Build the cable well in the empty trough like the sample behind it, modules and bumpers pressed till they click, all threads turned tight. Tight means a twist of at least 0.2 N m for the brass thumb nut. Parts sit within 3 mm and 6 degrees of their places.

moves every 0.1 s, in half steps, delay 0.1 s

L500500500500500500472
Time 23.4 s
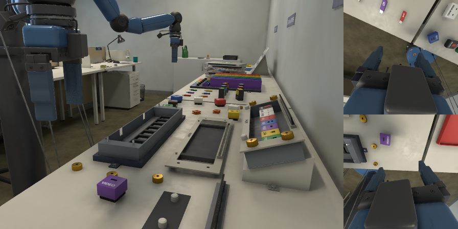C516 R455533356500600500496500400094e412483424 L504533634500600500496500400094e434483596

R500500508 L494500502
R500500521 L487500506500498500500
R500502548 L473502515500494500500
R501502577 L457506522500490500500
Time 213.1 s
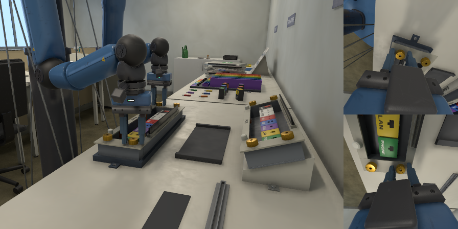C516 R476569411500600500599500511034e410530451 L488569517500600500600500495033e428529567

R500500500500414500500 L498498501499414498500
R500500500500440500500 L498500501500440500500
R500500500500468500500 L500500500500468500500
hold
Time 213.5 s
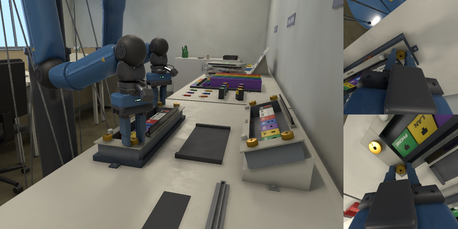C516 R476569411500600500572500570034e410530451 L488569517500600500582500558024e428529567

hold
hold
hold
R500498500500548500500 L500500500500548500500
R500498500500596500500 L500500500500596500500
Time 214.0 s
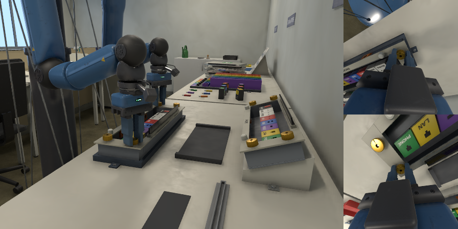C516 R476569411500600500568500573024e410530451 L488569517500600500579500561024e428529567

R500498500500612500500 L500500500500612500500
R500498500500614500500 L500500500500614500500
R500498500500614500500 L500500500500614500500
R500498500500614500500 L500500500500612500500
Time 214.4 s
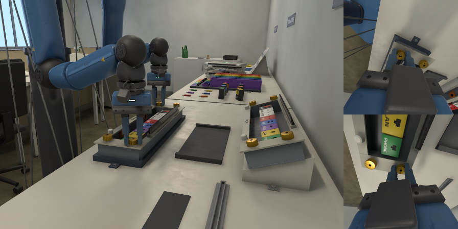C516 R476569411500600500600500502024e410530451 L488569517500600500599500486024e428529567

R500498500500612500500 L500500500500612500500
R500498500500612500500 L500500500500614500500
R500498500500614500500 L500500500500614500500
R500498500500614500500 L500500500500612500500
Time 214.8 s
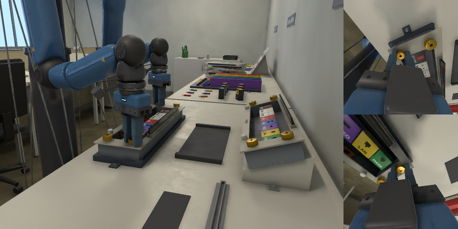C516 R476569411500600500566500425024e410530451 L488569517500600500553500415024e428529567

R500498500500612500500 L500500500500612500500
R500498500500612500500 L500500500500614500500
R500498500500614500500 L500500500500614500500
R500498500500614500500 L500500500500612500500
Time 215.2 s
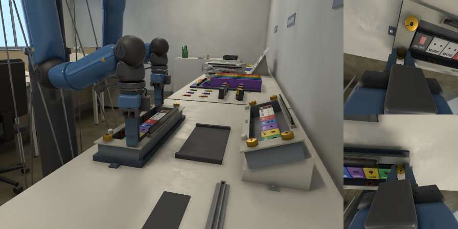C516 R476569411500600500485500401024e410530451 L488569517500600500469500405024e428529567

R500500500500612500500 L500500500500612500500
R500500500500612500500 L500500500500614500500
R500498500500614500500 L500500500500614500500
R500498500500614500500 L500500500500612500500
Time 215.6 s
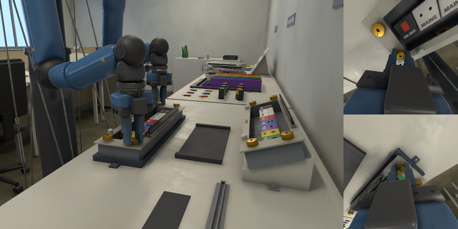C516 R476569411500600500421500439024e410530451 L488569517500600500412500452024e428529567

R500498500500612500500 L500500500500612500500
R500498500500612500500 L500500500500614500500
R500498500500614500500 L500500500500614500500
R500500500500614500500 L500500500500612500500
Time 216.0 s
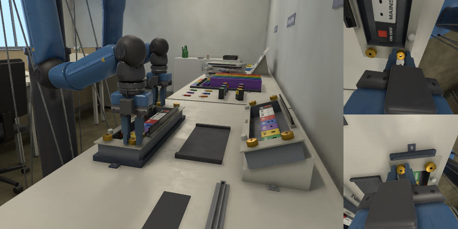C516 R476569411500600500405500532024e410530451 L488569517500600500411500546024e428529567

R500498500500612500500 L500500500500612500500
R500498500500612500500 L500500500500614500500
R500498500500614500500 L500500500500614500500
R500498500500610500510 L500500500500608500510
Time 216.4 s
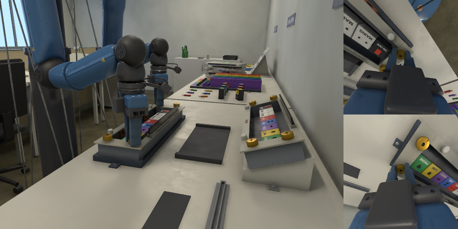C516 R476569411500600500463500593024e410530451 L488569517500600500478500598024e428529567

R500498500500586500500 L500500500500586500509
R500498500500560500500 L500500500500560500500
R500498500500532500500 L500500500500532500500
L500500500500510500500
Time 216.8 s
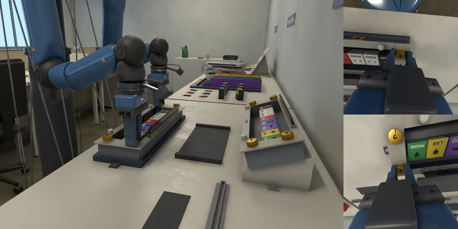C516 R476569411500600500524500597024e410530451 L488569517500600500539500592032e428529567

hold
hold
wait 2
R500500500500456500500 L500498500500454500500
R501500502500412500500 L500498500500408500500
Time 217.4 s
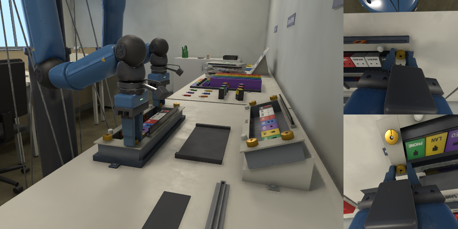C516 R476569411500600500532500595034e410530451 L488569517500600500547500588033e428529567

R501500502500398500500 L500500500500394500500
R500500500500396500500 L500500500500394500500
R498500501500396500500 L500500500500394500500
R498500501500396500500 L500500500500392500500
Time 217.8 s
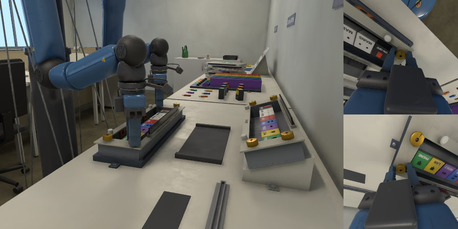C516 R476569411500600500461500592034e410530451 L488569517500600500473500596033e428529567

R500500500500396500500 L500500500500392500500
R500500500500398500500 L500500500500394500500
R500498500500398500500 L500500500500394500500
R500498500500396500500 L500498500500392500500
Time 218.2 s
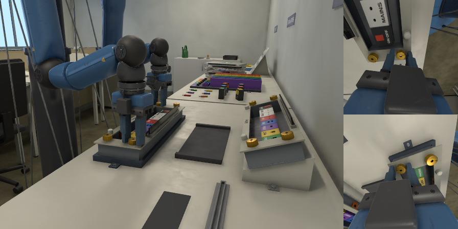C516 R476569411500600500407500536034e410530451 L488569517500600500411500546033e428529567

R500500500500396500500 L500498500500392500500
R500500500500396500500 L500500500500392500500
R500500500501396502500 L500500500500394500500
R500500500500396500500 L500500500500394500500
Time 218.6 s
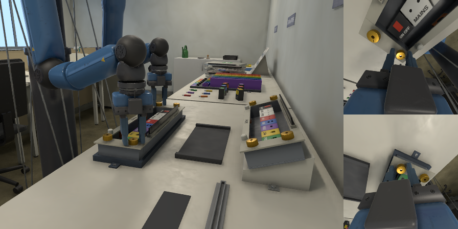C516 R476569411500600500409500458034e410530451 L488569517500600500406500465033e428529567

R500500500500396500500 L500500500500392500500
R500498500500398500500 L500500500500392500500
R500498500500398500500 L500498500500394500500
R500500500500400500482 L500498500500398500483
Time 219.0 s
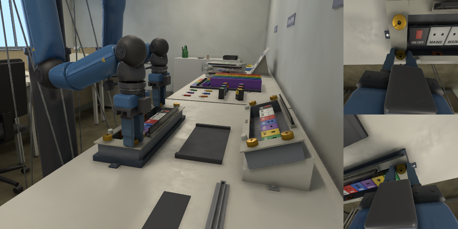C516 R476569411500600500466500406034e410530451 L488569517500600500462500408033e428529567

R500500500500418500500 L500500500500416500500
R500500500500442500500 L500500500500440500500
R500500500500468500500 L500500500500468500500
hold
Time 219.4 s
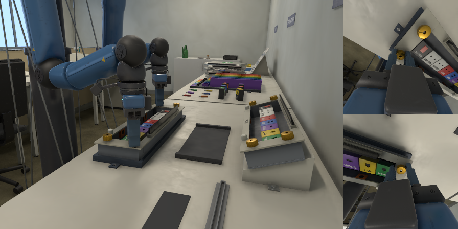C516 R476569411500600500527500404026e410530451 L488569517500600500524500403024e428529567

hold
hold
hold
R498500501500550500500 L499500498498544501500
R498500501500598500500 L499500498498588501500
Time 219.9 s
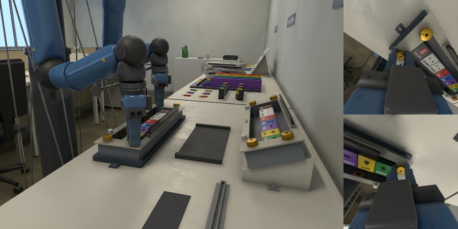C516 R476569411500600500532500405024e410530451 L488569517500600500529500404024e428529567

R498500501500614500500 L499500498500602500500
R498500501500616500500 L500500500500602500500
R498500501500616500500 L500500500498602501500
R500500503500616500500 L500500500498602501500
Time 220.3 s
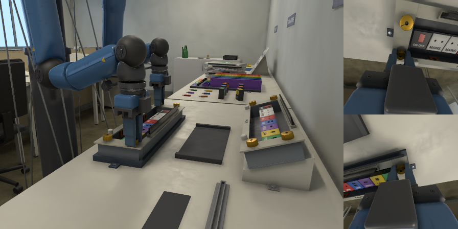C516 R476569411500600500454500411024e410530451 L488569517500600500459500409024e428529567

R500500503500616500500 L500500500500602500500
R500500503500616500500 L500500500500600500500
R500500503500616500500 L500500500498600501500
R500500503500614500500 L500500500498602501500
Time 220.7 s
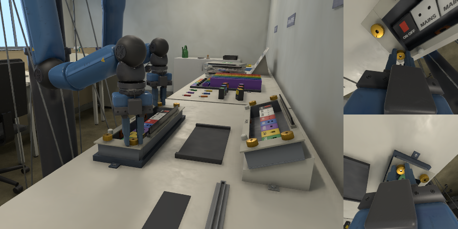C516 R476569410500600500402500480024e410530451 L488569517500600500407500464024e428529567

R501500504502602499500 L501500502500600500500
R501500502502590499500 L501500502500598500500
R501500502500580500500 L501500502500594500500
R501500502500570500500 L501500502500588500500
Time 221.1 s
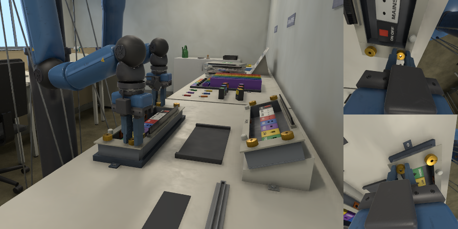C516 R476569411500600500412500547024e410530451 L488569517500600500405500530024e428529567

R500498500500558500500 L501500502500580500500
R499498498500546500500 L500500500500570500500
R500500500500530500500 L500500500500554500500
R500500500500518500500 L499500498500544500500
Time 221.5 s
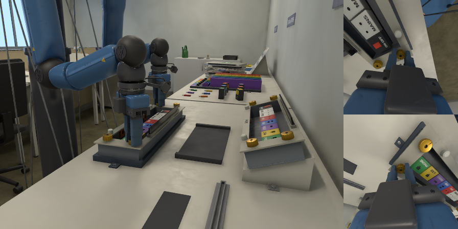C516 R476569411500600500447500585024e410530451 L488569517500600500446500584024e428529567

R500500500500512500500 L499500498500532500500
L500500500500522500500
L500500500500512500500
hold
